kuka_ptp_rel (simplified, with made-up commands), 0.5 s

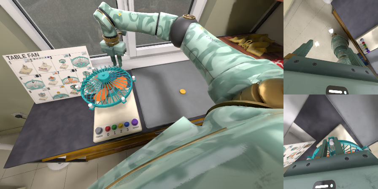R joints 98 28 -87 74 -128 113 59, 585 -175 218, 1 0 -100, -77 -64 -1, 23. L joints 31 126 -8 121 162 -107 70, 305 417 386, 0 -1 -100, 28 -96 0, 110. Torso joints 310. Base. Head -34 55. Camera 137 -40 555, 48 -32 -82, -55 -83 0

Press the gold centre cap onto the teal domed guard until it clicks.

R: PTP_REL {A1 2.63, A2 3.37, A3 -0.09, A4 4.10, A5 0.80, A6 2.55, A7 -0.50}
L: PTP_REL {A1 -0.02, A2 0.06, A3 0.08, A4 0.06, A5 0.04, A6 0.03, A7 0.05}
